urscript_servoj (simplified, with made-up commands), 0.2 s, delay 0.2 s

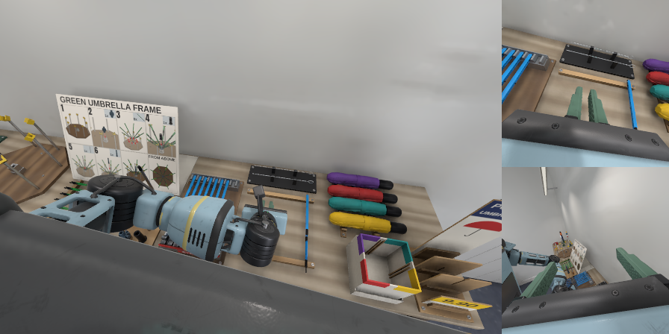R joints 53 48 1 113 -63 68 -28, 435 -235 539, 31 95 -7, 95 -31 4, 110. L joints 64 22 -97 109 -3 -91 -81, 449 55 78, 79 5 -61, 7 -100 0, 13. Torso joints 498. Base. Head 14 49. Camera 115 19 639, 63 16 -76, 25 -97 0
right: servoj([0.9319, 0.8379, 0.0116, 1.9752, -1.1021, 1.1845, -0.4852])
right: rq_move(0)
left: servoj([1.1205, 0.3793, -1.6851, 1.9029, -0.0468, -1.5803, -1.4219])
left: rq_move(225)
set_torso([0.498])
set_base([0.000, 0.000, 0.0000])
set_head([0.2499, 0.8606])

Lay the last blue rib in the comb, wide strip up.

left: servoj([1.1056, 0.1000, -1.6613, 1.6498, -0.0369, -1.6080, -1.4406])
set_head([0.2488, 0.8585])
